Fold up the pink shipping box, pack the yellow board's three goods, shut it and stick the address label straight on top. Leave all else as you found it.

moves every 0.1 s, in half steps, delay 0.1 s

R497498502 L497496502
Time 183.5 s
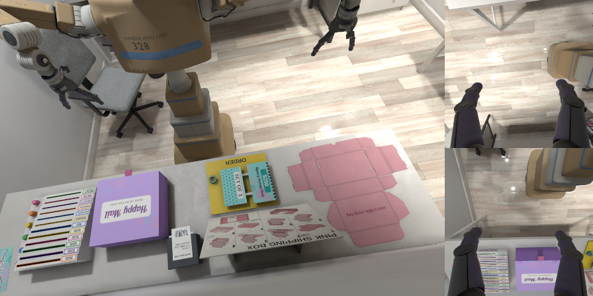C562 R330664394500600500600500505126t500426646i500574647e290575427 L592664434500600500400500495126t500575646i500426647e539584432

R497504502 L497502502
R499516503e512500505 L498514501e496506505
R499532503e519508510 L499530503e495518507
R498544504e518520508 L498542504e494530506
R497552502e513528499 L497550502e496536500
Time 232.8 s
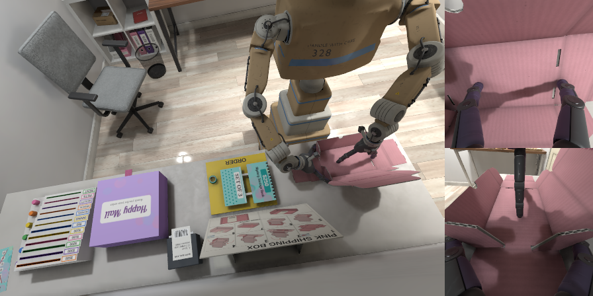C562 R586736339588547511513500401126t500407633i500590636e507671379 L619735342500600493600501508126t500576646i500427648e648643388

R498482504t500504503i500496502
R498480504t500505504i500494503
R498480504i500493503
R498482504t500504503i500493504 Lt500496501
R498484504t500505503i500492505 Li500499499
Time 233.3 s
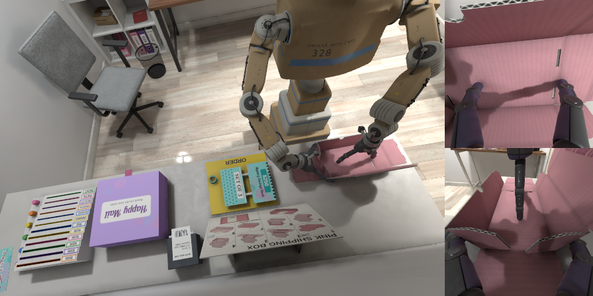C562 R585732339588547511513500401126t500410636i500587638e504670379 L618735342500600492600500508126t500575646i500427647e647643389

Rt500506503i500491505
R499492503t500507504i500490505
Rt500507504i500489505 Li500499500
Rt500507504i500488505
Rt500508504i500487505 Lt500495502i500499500
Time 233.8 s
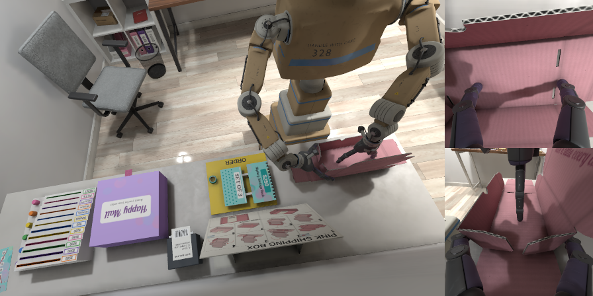C562 R584731339588547512513500401126t500416640i500580642e503669380 L619735342500600492600500508126t500576646i500426646e647643389

Rt500508504i500487505
Rt500518508i500478508
R502500503t500519508i500477508
R503504505t500518507i500475507
R503506505t500516505i500473507
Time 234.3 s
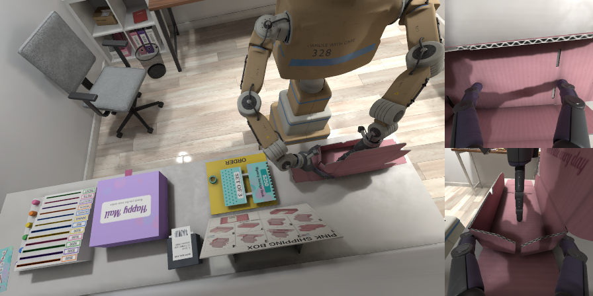C562 R583730338588547511513500401126t500426645i500572646e503669379 L619735342501600492600500508126t500576646i500426646e647643389

R503508505t500516505
R503510505
R503512505 L501490509500500500500t500494503i500499501
L501458513495496499500
L506430515488494500500t500497501
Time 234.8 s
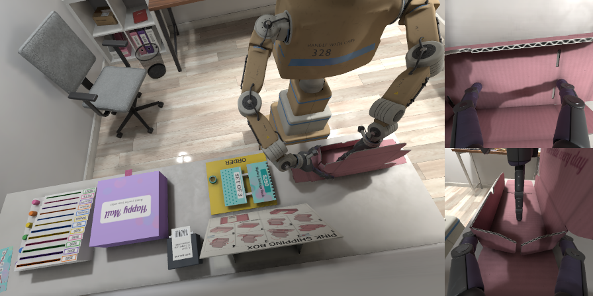C562 R583731338588546512513499401126t500426645i500572646e504669379 L618734343501600492600500509126t500571648i500424646e650640388

L511418515487494501500t500503499i500502500e551434496
L532432516490496506500t500504498e567440501
L563450521494500513500t500504498e609460505
L593470525496502521500e652482516
Rt500515505 L610482527497504527500e668500535
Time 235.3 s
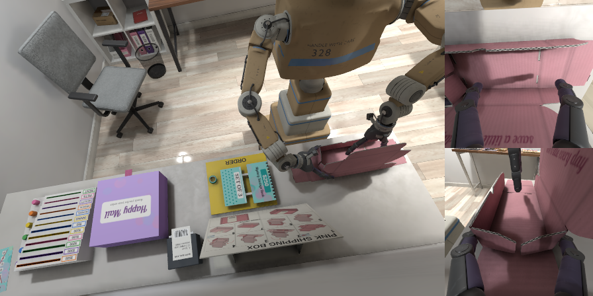C562 R583731338588546512513499401126t500425645i500572646e504669379 L627717346495598482599507512126t500574646i500426647e676627389

L612490526503500529500e655508549
L596496523514490529500e613514548
L576500516529476527500
L554504506546462524500
L540510502559452522500
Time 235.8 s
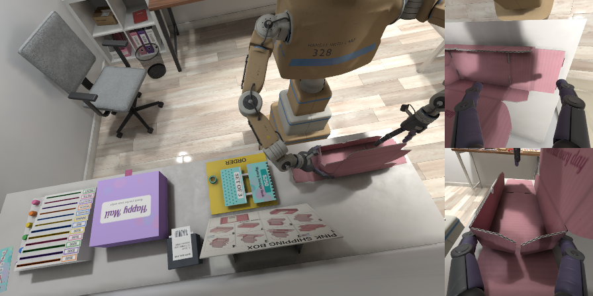C562 R584731338588547511513499401126t500425645i500572646e504669379 L651716351473596492592528525126t500575646i500426647e701631398

L534512499560450521500
L533514502561450522500
L532512503559450522500e401550460
L528508496552448523500e422566476
L528506496549448525500e466582492
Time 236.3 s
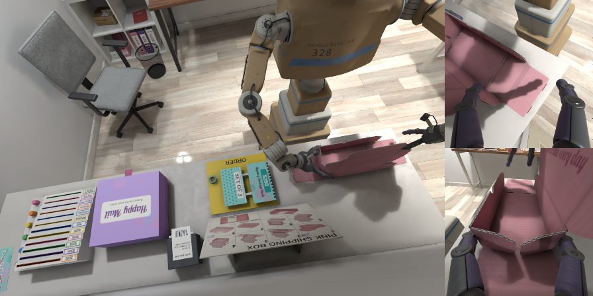C562 R584731338588547511513499401126t500425645i500572647e504669379 L660720351447581526559513580126t500575646i500426647e683643389

L520512502541446527500e521570513
L506520503526436529500e562542524
L496518498512434525500e572528533
L495512499504448519500e559528531
L493508500501460513500e545534530
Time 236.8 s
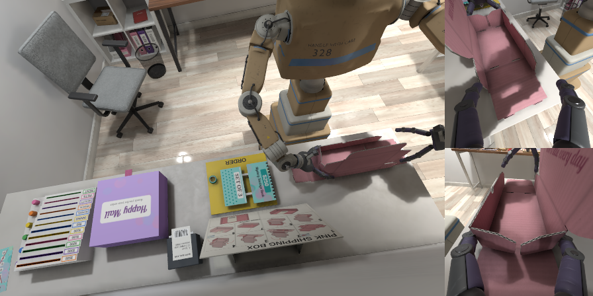C562 R584731338588547511513499401126t500425645i500572647e504669379 L661724349422562509513501599126t500575646i500426647e695655395

L490508503503466512500e544542537
L489506504503468512500e555554552
L496498500501478509500e543538542
hold
L497494499498498501500
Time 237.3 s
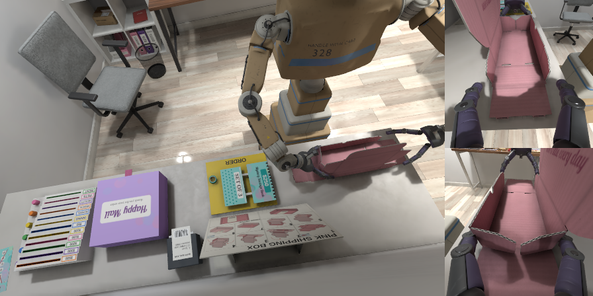C562 R584731338588547511513499401126t500425645i500572646e504669379 L660726349417554490487500599126t500575646i500426647e706664405

hold
hold
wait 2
L498496504
L494494506
hold
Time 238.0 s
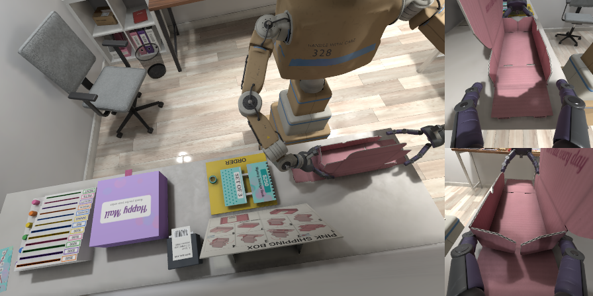C562 R584731338588547511513499401126t500425645i500572647e504669379 L659726348417554489487500599126t500575646i500426647e707665406

hold
L500496504
Rt500514505i500473507
hold
Lt500504498i500495498
Lt500514492i500486493
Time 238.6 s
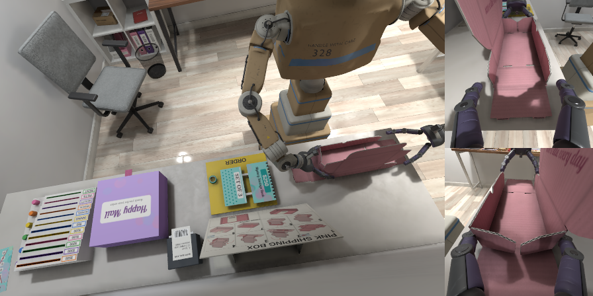C562 R584731338588547511513499401126t500424645i500572647e504669379 L659726349417554489487500599126t500575646i500426647e707665406

Lt500521485i500477486
Lt500522483i500477484
Li500484488
Lt500506494
hold
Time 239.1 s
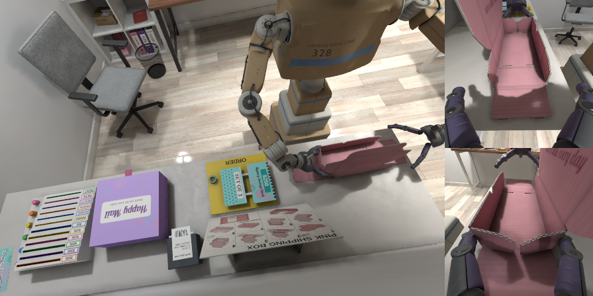C562 R584731338588547511513499401126t500424645i500572647e504669379 L659726349417554489487500599126t500601627i500400630e707665406

hold
L483504503499500503500t500494505i500507504
L469510499500500504500t500488510i500513508
L462512499500500507500t500488510i500513508e486512496
L462510499500500507500t500489509i500512508e486512499
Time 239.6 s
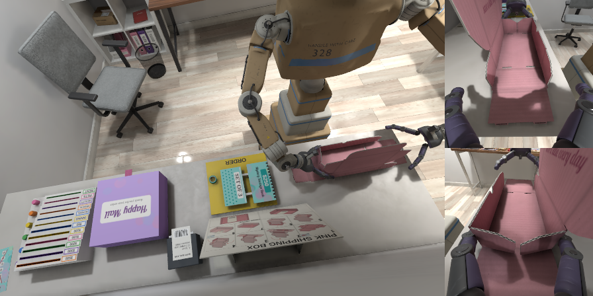C562 R584731338588547511513499401126t500424645i500572647e504669379 L656727348415552489487500599126t500593634i500407634e705667406

L465510499500498507500t500489508i500513509e484518496
L467510498499498505500t500489508i500512508e478518494
L471508498499500505500t500489506i500512506e478510494
L477506500498500504500t500489503i500513503e483508494
L485502502t500497500i500512502
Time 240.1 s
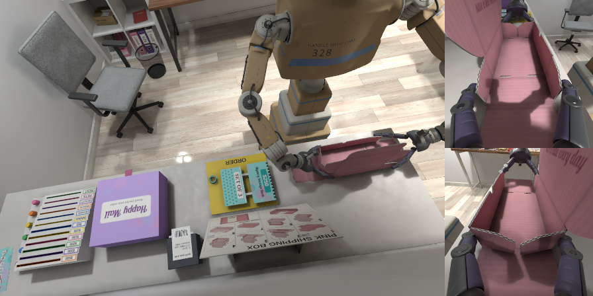C562 R584731338588547511513499401126t500424645i500572647e504669379 L647730347413547489487499599126t500576645i500425645e701670405

L490498503t500506497i500510501
L493496504t500495502i500516505
L493498504t500480506i500536505
L493498504t500468506i500550500
Lt500475504i500543498
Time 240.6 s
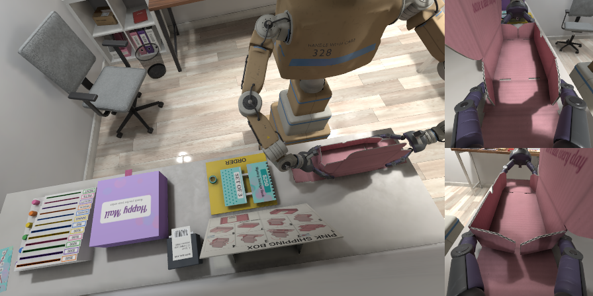C562 R584731338588547511513499401126t500424645i500572647e504669379 L645731347413547488486500599097t500564649i500451651e701671405

L497496502t500474500i500527492
L497496502t500473493i500525485
L497496502t500476491i500514490
Lt500487494i500501498
L497496502t500493497i500491504
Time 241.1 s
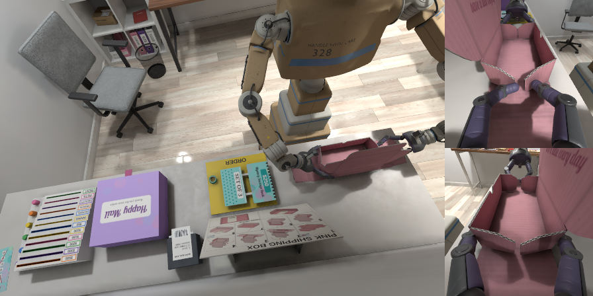C562 R584731338588547511513499401126t500424645i500572647e504669379 L645731347413547488487500599012t500524644i500496638e701671405

Lt500502501i500483507
Lt500505501i500483506
Lt500506502i500483506
L494498501t500505501i500485504
L491498501t500504501i500486504
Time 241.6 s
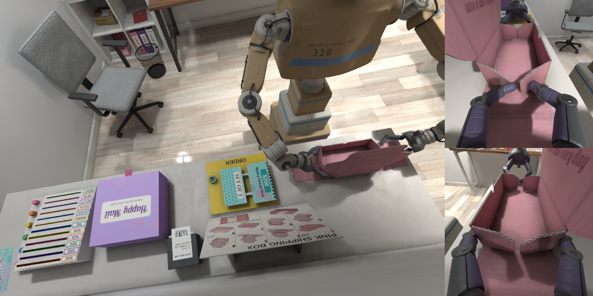C562 R584731338588547510512499401126t500424645i500572647e503670380 L645731347413547488487500599025t500527644i500486642e701672405

L490496499t500504501i500486504
L490496499t500504501i500486504
L490496499i500487503
Ri500471506 L488496500t500502500i500488502
L483496498i500488502
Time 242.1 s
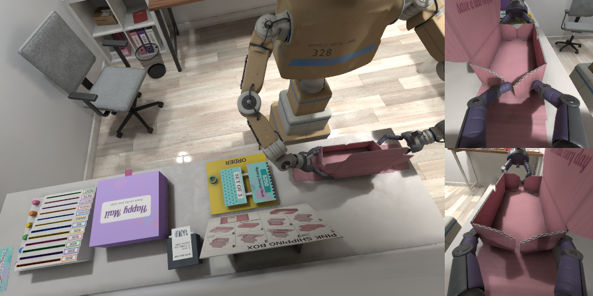C562 R584731337588547509511498401126t500425646i500573647e503670380 L643731347413547488487500599036t500532646i500479644e701672405

L477496497t500501500
L473496497i500489502
L468496497t500494501i500506502
L466496497
Rt500517505i500472507 L463496496
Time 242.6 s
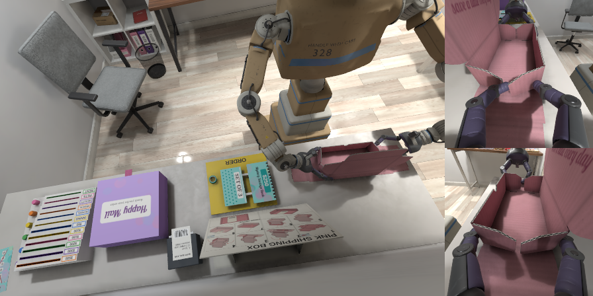C562 R582731337588547509511498401126t500426646i500574646e503669380 L640731347413548489487500599037t500533646i500479645e700673405

L458496494
L454498492
L450498489499496503500
L449498488
L446496487i500498501
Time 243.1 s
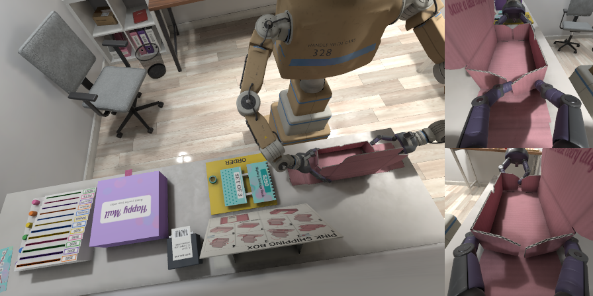C562 R580732336588548508510498401126t500431647i500582642e502669380 L635731347413548491489499599034t500537646i500486645e697673404

Ri500464512 L448496486
L458496487
Rt500505502i500465514 L468496488
Rt500498500i500471514
Rt500496499i500474513
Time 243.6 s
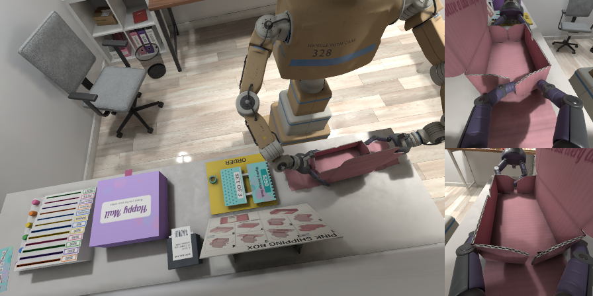C562 R580732336588547507508499400126t500435649i500592636e502670380 L630731346413548492490499600034t500540647i500490644e695674403

hold
L484496488t500486499
Ri500469517 L511496491t500491500i500485504
L536496495t500500499i500472504
L555496499t500506499i500465502
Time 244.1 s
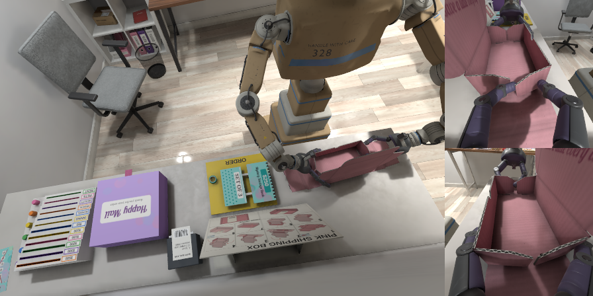C562 R582732336588547507509499400126t500430647i500595634e502670380 L633731347412547491490499599035t500539647i500488645e697673404

R514500520t500502501i500474513 L560494505t500509499i500464501
Rt500503501i500482508 L564490507t500508500i500468499
Rt500506502i500488505 L566488511t500503500i500480498
R500500504t500502501i500489504 L542488508i500497500
Rt500502500i500489503 Li500505501
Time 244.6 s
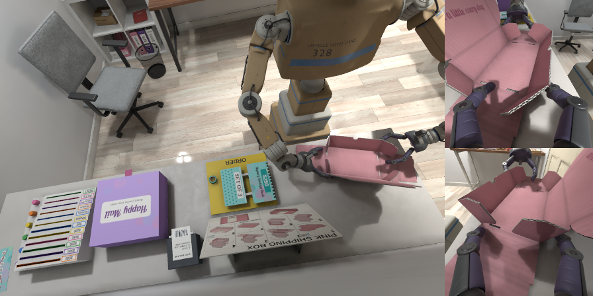C562 R584732339588547511513500401119t500433649i500569648e504670380 L649729347412547488487500599085t500548646i500446646e702669405

Rt500503501i500488503 Lt500499500i500507501
Rt500505501i500490502
Rt500506501i500491501
R499496503t500506500i500491500
Rt500506500i500491500 L499496505
